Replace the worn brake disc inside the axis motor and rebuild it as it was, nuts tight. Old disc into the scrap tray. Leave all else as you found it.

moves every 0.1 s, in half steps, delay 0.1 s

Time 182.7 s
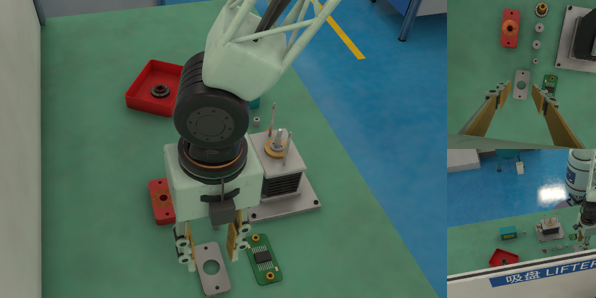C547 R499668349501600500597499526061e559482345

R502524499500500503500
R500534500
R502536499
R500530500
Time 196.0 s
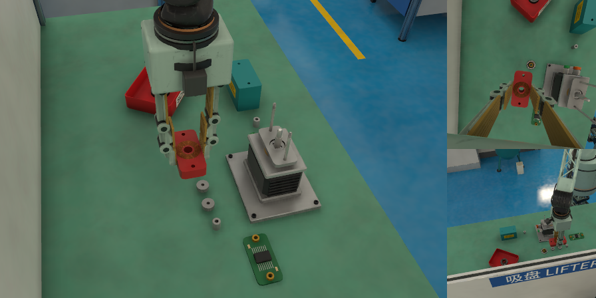C547 R490643389498600500596501526047e568475368

R584428524
R588434523
R592442525
R596448527
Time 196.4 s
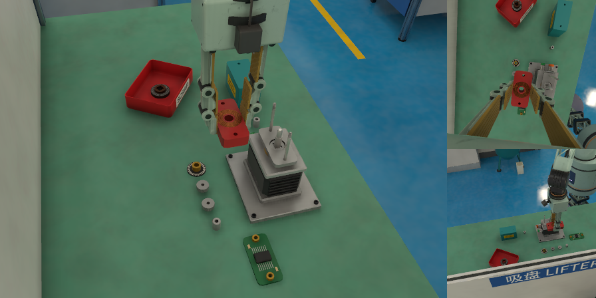C547 R508629394498600500596502526047e585460369

R594464526
R586484522
R565508518
R536526510
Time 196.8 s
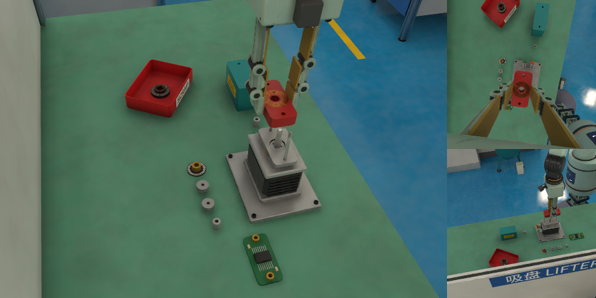C547 R527623399498600500597502526047e600450370

R514528505
R503514500
hold
hold
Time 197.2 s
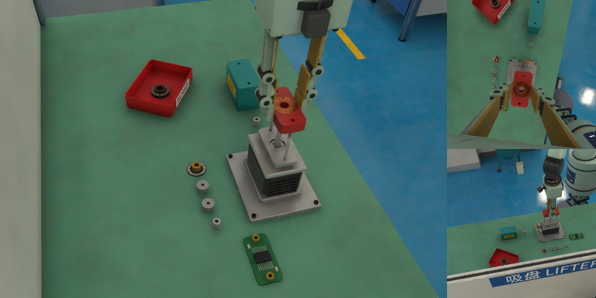C547 R530628400500600500597500526047e599451372

hold
R500500500
R500504500
R500506500
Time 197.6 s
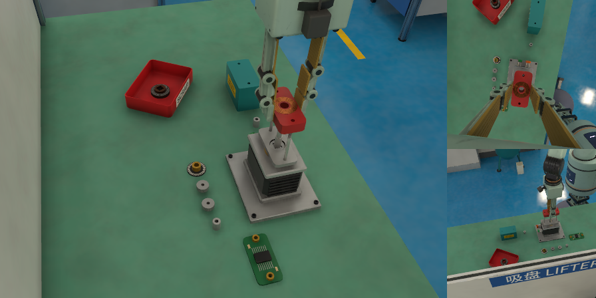C547 R530628400500600500597500526047e599451372

R500506500
R500506500
R501506502
R501506502
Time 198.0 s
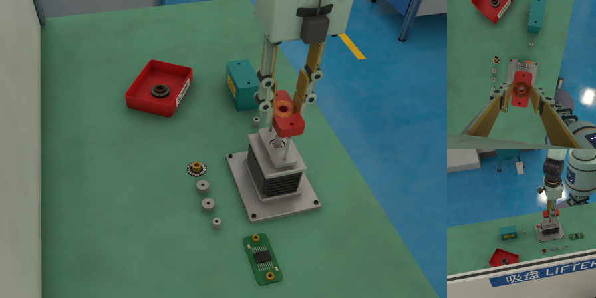C547 R530630400500600500597500526047e597452373

R500506500
R500506500
R500506500
R500506500
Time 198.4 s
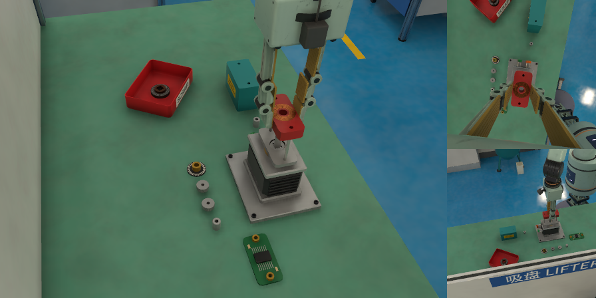C547 R531632400500600500597500526047e596453373

R500506500
R500502500
hold
hold
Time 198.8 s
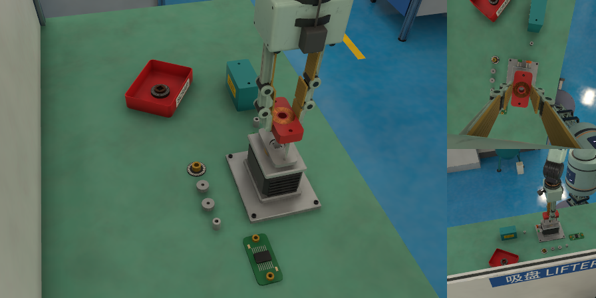C547 R530634400500600500596500526047e595454374

R500510500
R500524500
R500536500
R500538500
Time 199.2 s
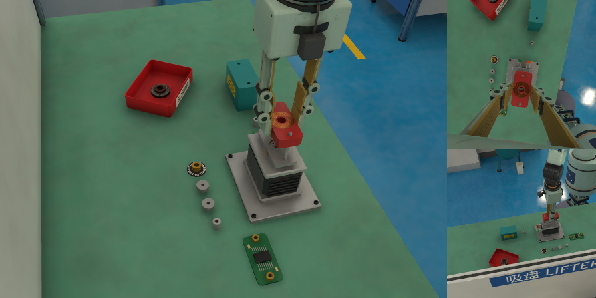C547 R530638400500600500596500526047e593455374

R500538500
R500534500
R500524500
R500512500
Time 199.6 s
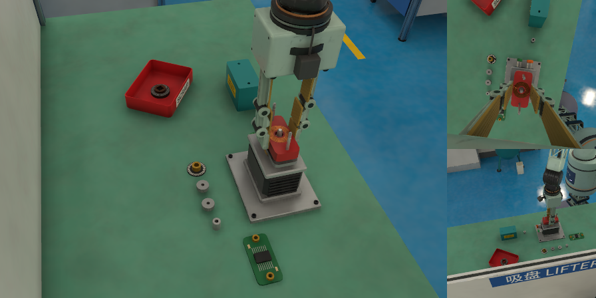C547 R530647400500600500597500526047e587460377

R500504500
hold
R500498500
hold
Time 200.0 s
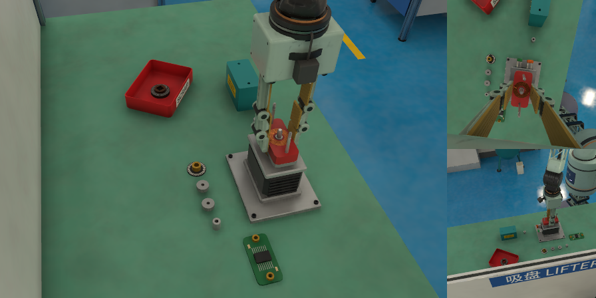C547 R530648400500600501597500526047e586462377

R500500500498500501514
hold
hold
hold
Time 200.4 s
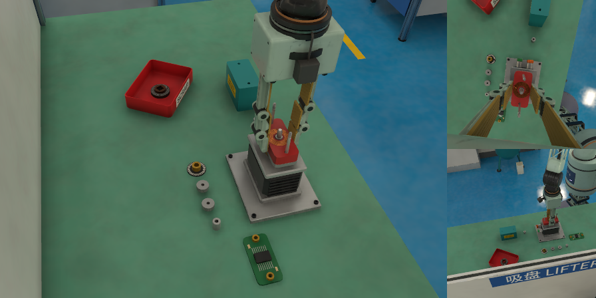C547 R530648400500600500597500526054e586462377

hold
hold
R500498500
R500482500
R500462500
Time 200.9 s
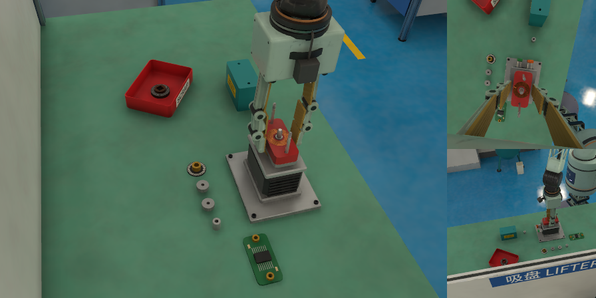C547 R530648400500600500597500526061e586462377

R502438499
R500424500500500500497
R498418497
R491424492499500498491
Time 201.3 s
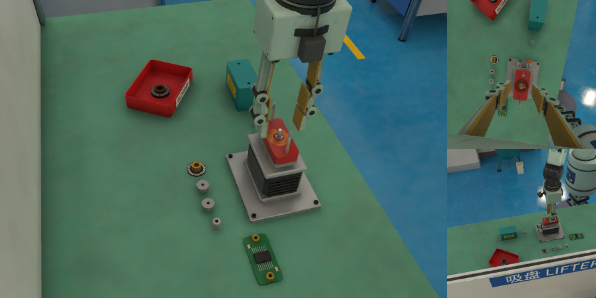C547 R530636400499600500597501526061e594455374

R475444474
R455468454499500498494
R438500439
R431526434500500500494
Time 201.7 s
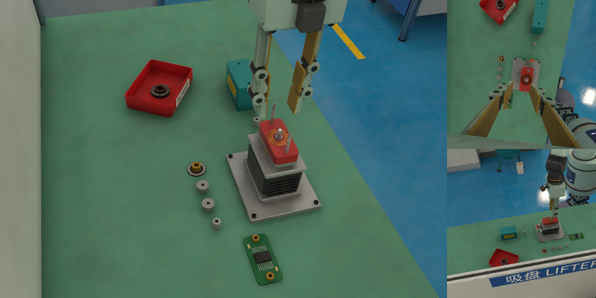C547 R525623395499600500597501526046e599450368

R434550435500500500500
R442564438498500501494
R448576449
R457586457
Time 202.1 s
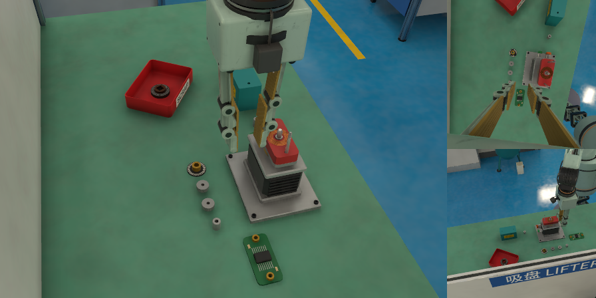C547 R512632381501600501597499526033e586458362

R465592464
R472598471
R480600480
R487596490500500503497
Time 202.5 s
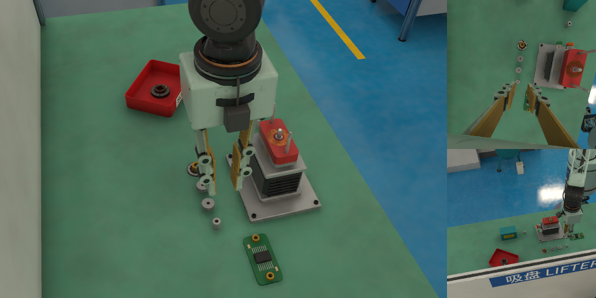C547 R504651373501600500597499526033e571471359

R494576495
R498552497
R502526499
hold
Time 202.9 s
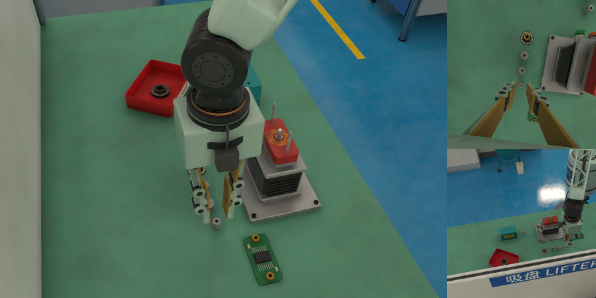C547 R502668371501600500597499526030e561482360

hold
hold
hold
hold
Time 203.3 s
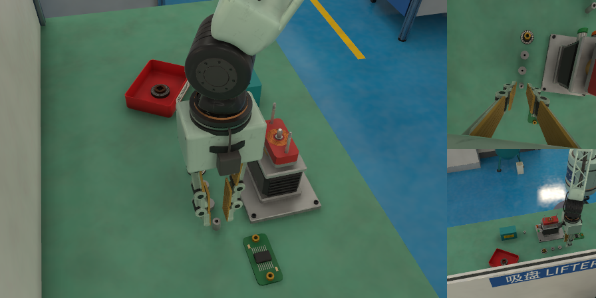C547 R502669371500600500597500526030e561482360

R500512500
R500522500
R500532500
R501534502
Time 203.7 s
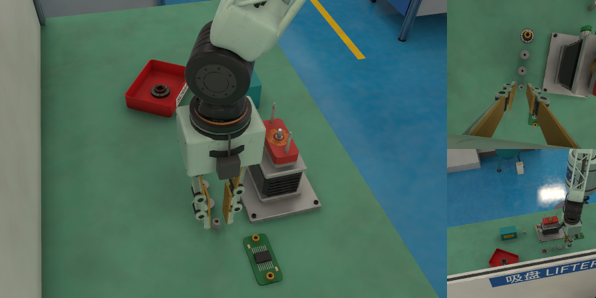C547 R502672371500600500597500526030e559484361

R498528501
R500518500
R502508499
R500504500
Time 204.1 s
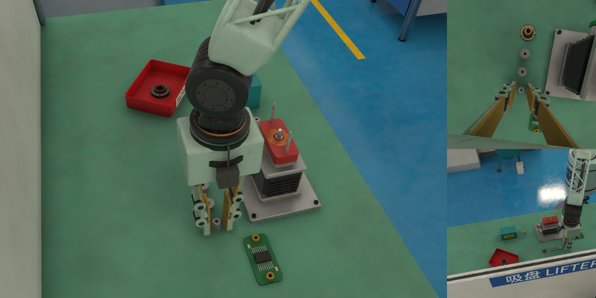C547 R502677371500600500597500526030e556488361

hold
hold
R500500500500500500480
hold
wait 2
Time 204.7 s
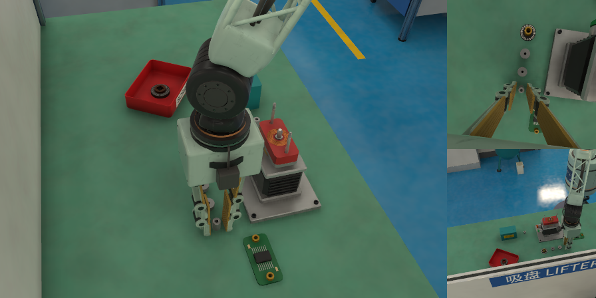C547 R502677371500600500597500526025e556488361

hold
hold
R500488500
R500470500500500500495
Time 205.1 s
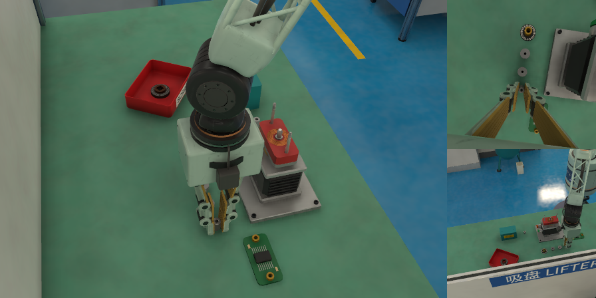C547 R502677371500600500597500526015e556488361

R504440502500500500504
R508414504
R513396507
R519392511
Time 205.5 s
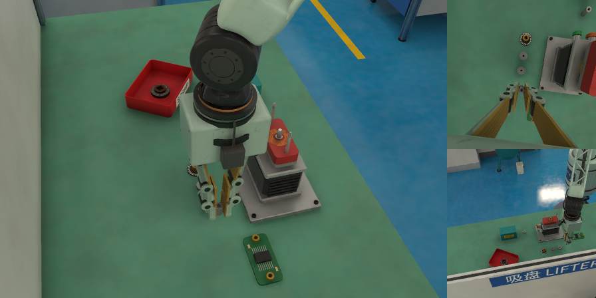C547 R503662372499600500597501526015e563479360

R526394518
R536398523
R546404527
R556410533
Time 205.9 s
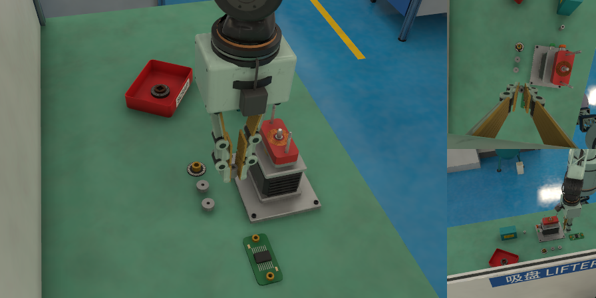C547 R509640376499600500597501526015e579463360

R563418540
R574430544
R575454545
R571486543
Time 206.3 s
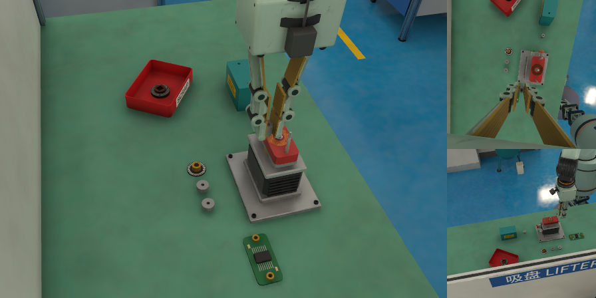C547 R524623384498600500597502526015e597450362

R553518532
R529536518
R508534507
R501518502
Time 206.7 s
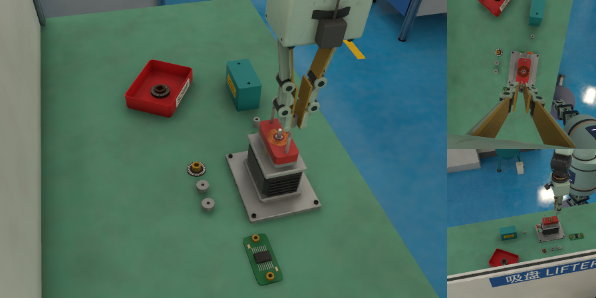C547 R533627390500600499597501526015e602448366

hold
hold
hold
R500502500
R500508500
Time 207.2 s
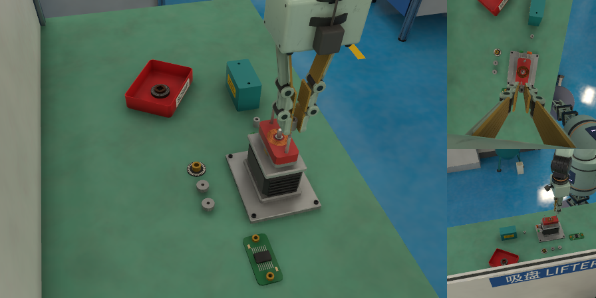C547 R533628390500600500597500526015e600449367

R500510500
R500510500
R500510500
R500510500
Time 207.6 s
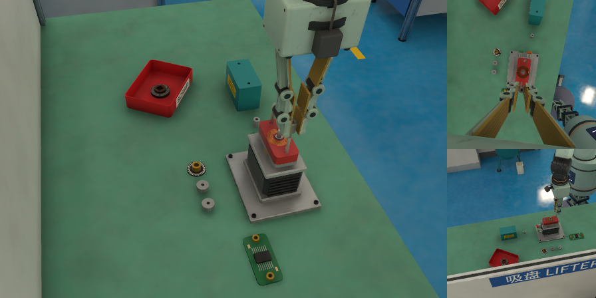C547 R533630390500600500597500526015e599450367

R500510500
R500510500
R500510500
R500510500
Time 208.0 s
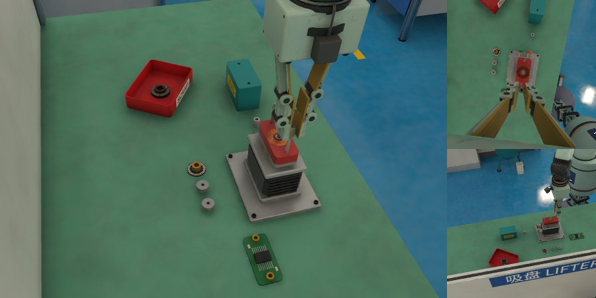C547 R533632390500600500597500526015e597451368

R500510500
R500510500
R500506500
R500504500
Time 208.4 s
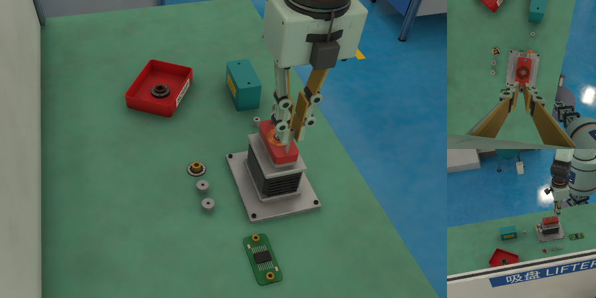C547 R533634390500600500597500526015e596452368

hold
hold
hold
R500512500
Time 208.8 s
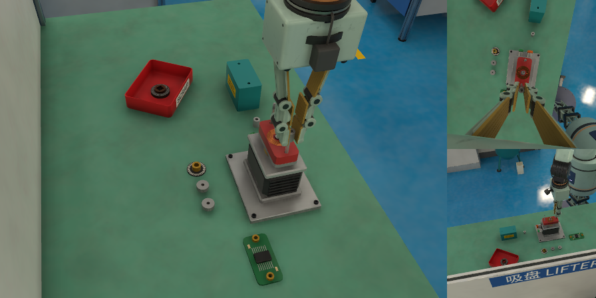C547 R533635390500600500597500526015e595452368

R500526500
R500534500
R500534500
R500526500
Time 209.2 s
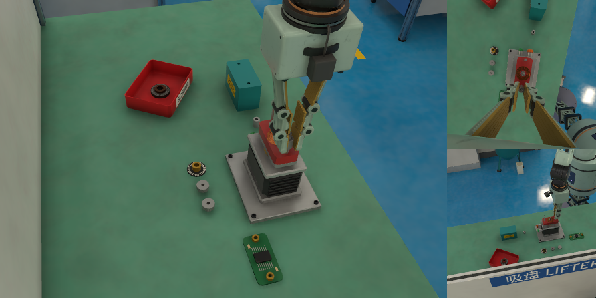C547 R533640390500600500597500526015e592455369

R500518500
R500506500
R500502500
hold
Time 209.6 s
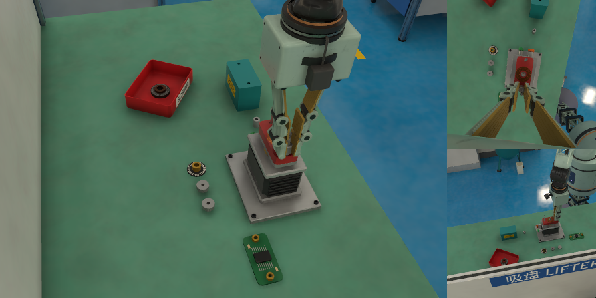C547 R533643390500600500597500526015e590457370

hold
R502502499500500500514
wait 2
R500502500
hold
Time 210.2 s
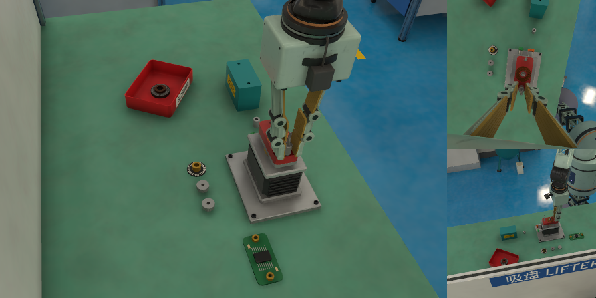C547 R533643390500600500597500526028e590457370

hold
R500492500
R500474500
R500448500
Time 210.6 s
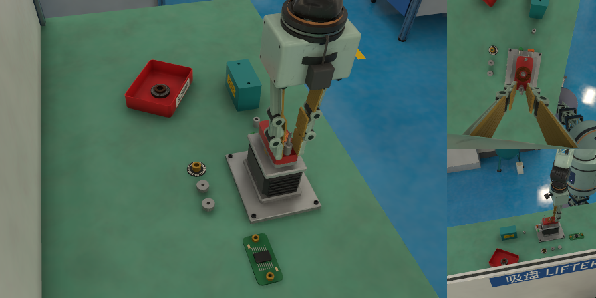C547 R533642390500600500597500526029e590457370

R500426500
R499422511
R496432531
R491458557
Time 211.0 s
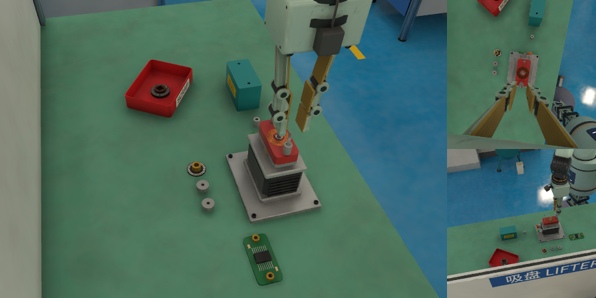C547 R533627392499600500597501526029e600449367

R488482585
R485506602
R483524606
R484542601
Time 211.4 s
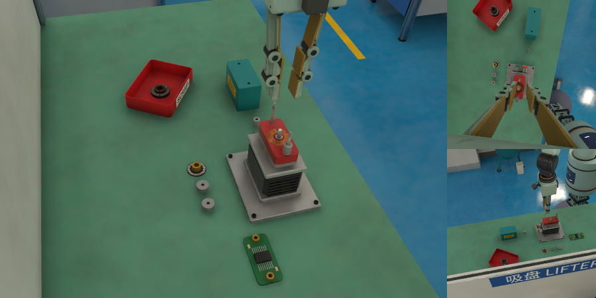C547 R530624410500600499597500526029e602450375

R483554596
R486566589
R488576580
R491586570
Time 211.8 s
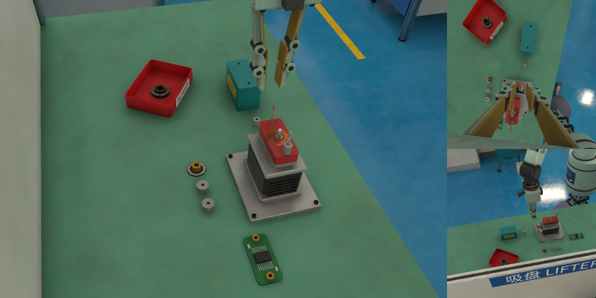C547 R527636430501600498597500526029e594461390

R492592559
R494598545
R494602532
R497592520
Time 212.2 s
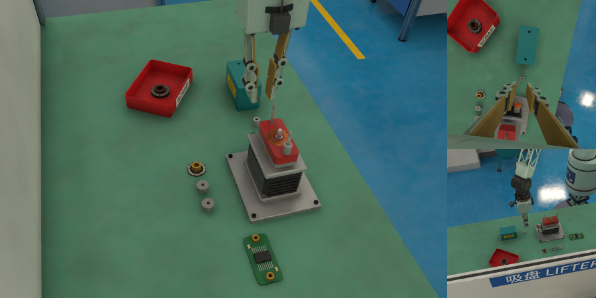C547 R525656441501600498597499526029e585475403

R499570508
R501540502
R500518500
hold
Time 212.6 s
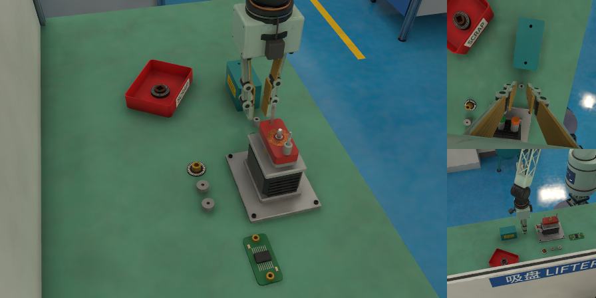C547 R525668443501600499597500526029e578484408

hold
R500512500
R501522502
R501532502
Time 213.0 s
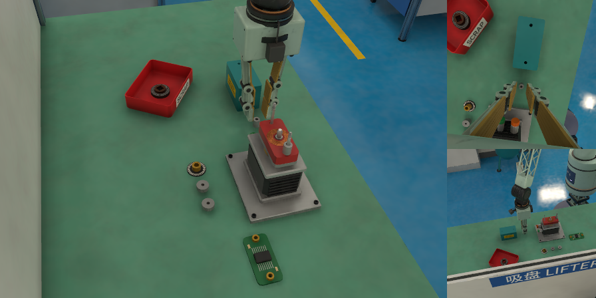C547 R525670443500600500597500526029e578485408

R500534500
R500528500
R500520500
hold
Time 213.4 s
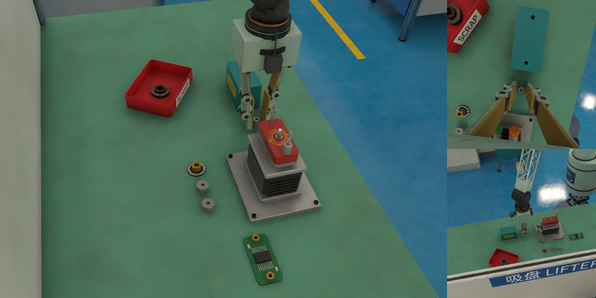C547 R525677443500600500597500526029e575490410

hold
R500500500
hold
R500500500500500500482
R500500500
hold
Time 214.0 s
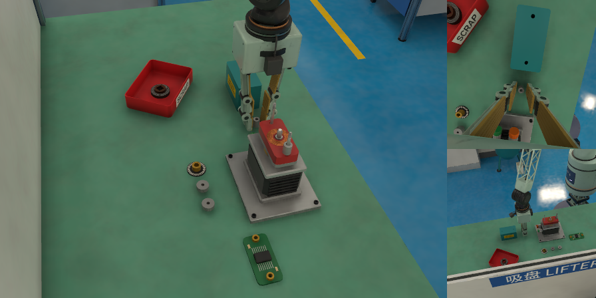C547 R525677443500600500597500526029e574490411

hold
hold
hold
R500496500500500500495
R500482500500500500504
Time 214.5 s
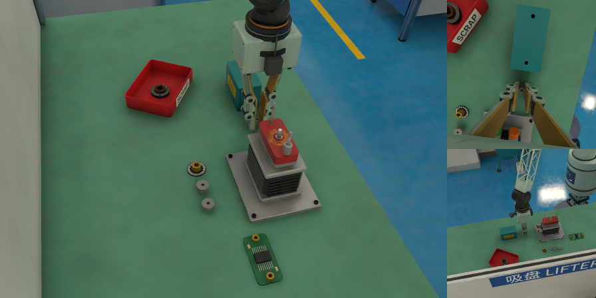C547 R525677443500600500597500526015e574490411

R502460499
R502432496
R501410492
R499398486
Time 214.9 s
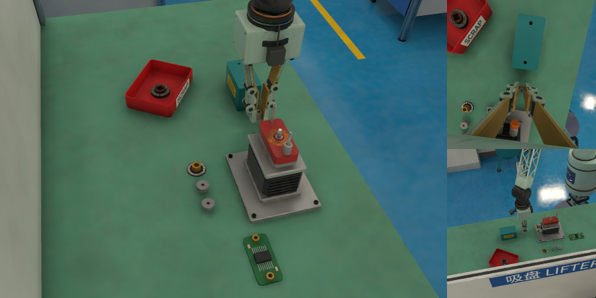C547 R525669443499600500597500526015e578484408

R500398477
R503402468
R504404459
R505408448
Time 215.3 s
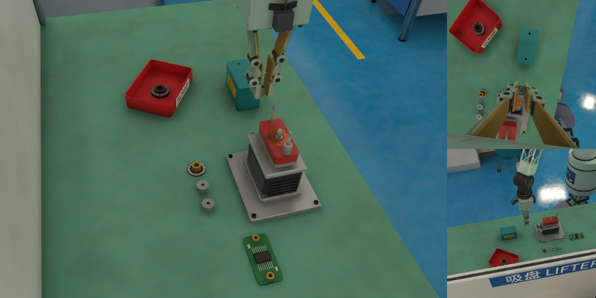C547 R526647438499600501597501526015e588469399

R505416438
R505426425
R505440418
R506466420
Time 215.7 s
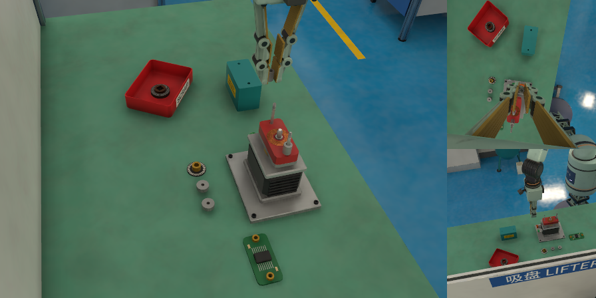C547 R527628425499600501597501526015e597456386

R506490430
R502516453
R503528478
R501524494
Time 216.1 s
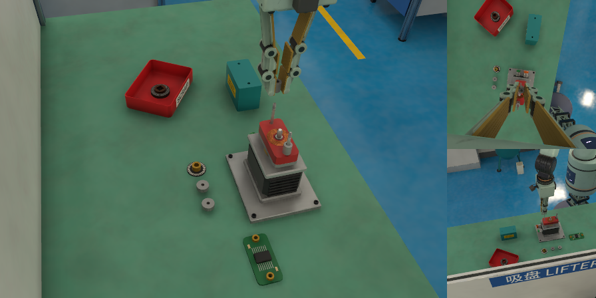C547 R528625410500600502597500526015e599452376

hold
hold
hold
R499502498
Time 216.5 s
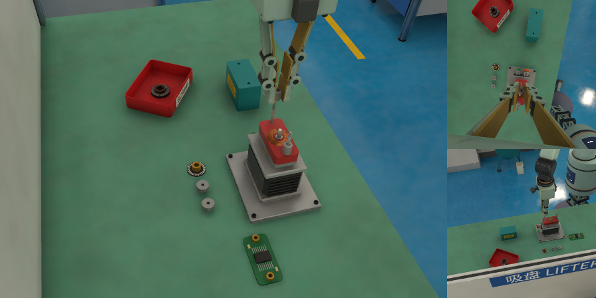C547 R528628410500600500597500526015e598453377

R499504498
R500508500
R500510500
R500510500
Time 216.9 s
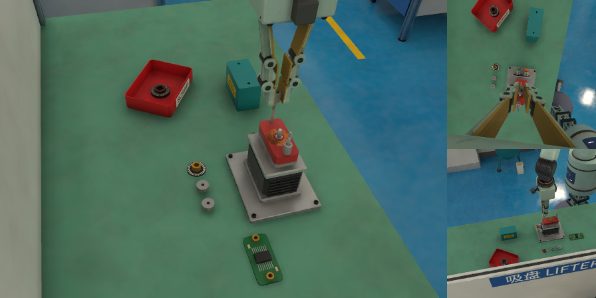C547 R528629410500600500597500526015e597454378

R500510500
R500510500
R500512500
R500512500
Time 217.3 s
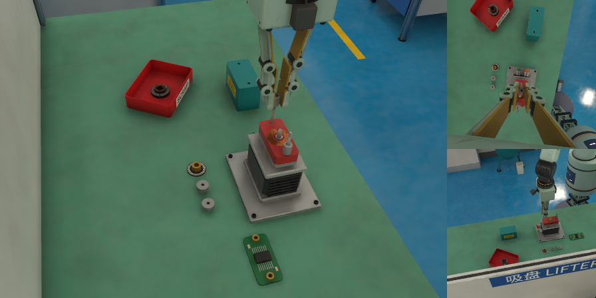C547 R528631410500600500597500526015e596455378

R500510500
R500510500
R500510500
R500510500
